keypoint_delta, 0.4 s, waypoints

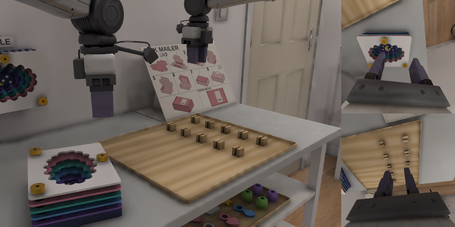R 87 155 1112, -1 100 0, 74 1 68, 30. L -133 180 634, 0 100 0, 20 0 -98, 59. Base. Camera 400, 0 29 96, 100 0 0

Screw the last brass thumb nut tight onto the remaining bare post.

R500500500500500500500500500 L507496505509500503491500497 B500500500
